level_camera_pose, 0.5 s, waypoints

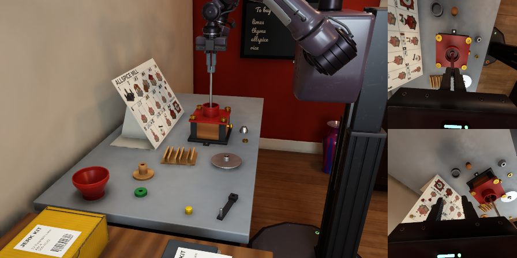R 72 252 1440, -27 95 -15, 65 7 -75, 40. L 64 274 1203, 0 100 0, 97 0 -23, 6. Base. Camera 553, 0 40 92, 100 1 0
R518563610473595485565507425040 L516568551500600500597500477006 B500500500

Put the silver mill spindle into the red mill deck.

L516571551500600500598500478000
